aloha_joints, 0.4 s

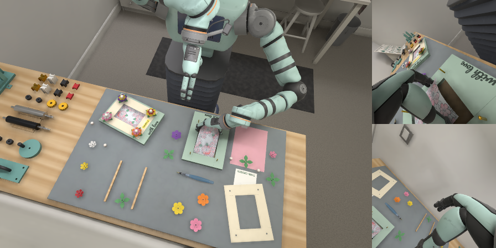R joints 136 35 -90 85 -112 95 -130, 476 53 415, 0 0 -100, 100 0 0, 81, tips 13 -10 103, 18 89 104, 3 90 105. L joints 39 51 -38 109 107 -83 -18, 418 145 50, 4 1 -100, -2 100 1, 81, tips 13 11 103, 17 -87 105, 3 -91 105. Torso joints 278. Base. Camera 866 120 911, -46 -9 -88, -25 97 4
[0.678, 0.886, -0.655, 1.900, 1.863, -1.448, -0.312, 1.00, 0.013, 0.011, 0.103, 0.017, -0.087, 0.105, 0.003, -0.091, 0.105, 2.373, 0.616, -1.568, 1.481, -1.946, 1.660, -2.277, 1.00, 0.013, -0.010, 0.103, 0.018, 0.089, 0.104, 0.003, 0.090, 0.105, 0.278, 0.000, 0.000, 0.000]

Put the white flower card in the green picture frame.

[0.640, 0.863, -0.641, 1.899, 1.813, -1.434, -0.339, 1.00, 0.013, 0.010, 0.103, 0.017, -0.086, 0.106, 0.003, -0.091, 0.104, 2.375, 0.616, -1.568, 1.480, -1.946, 1.661, -2.279, 1.00, 0.013, -0.010, 0.103, 0.018, 0.089, 0.104, 0.003, 0.090, 0.105, 0.277, 0.000, 0.000, 0.000]
